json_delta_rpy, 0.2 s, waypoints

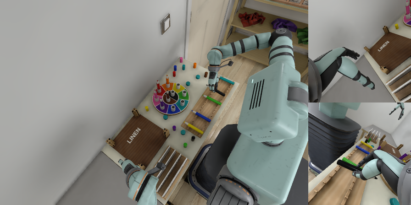R 332 -286 817, -38 1 -93, -3 100 3, 5, tips 13 27 104, 13 51 105, 5 37 58. L 397 328 1006, 0 0 -100, -100 0 0, 81, tips 13 10 103, 18 -89 104, 3 -90 105. Base. Camera 223 294 1684, 37 -32 -87, -80 -59 -12

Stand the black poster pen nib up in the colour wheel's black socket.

{"right": {"position": {"x": 12.7, "y": 8.6, "z": 38.1}, "rotation": {"roll": 1.9, "pitch": -8.3, "yaw": 2.4}, "grip": 0.00, "thumb": {"thumb_x": 1.2, "thumb_y": 13.6, "thumb_z": -4.1}, "index": {"index_x": 1.9, "index_y": -11.5, "index_z": -4.2}, "middle": {"middle_x": 0.0, "middle_y": 0.0, "middle_z": -3.0}}, "left": {"position": {"x": -0.1, "y": 0.1, "z": 0.0}}, "base": {"forward": -0.1, "left": 0.0, "turn_left": 0.0}}
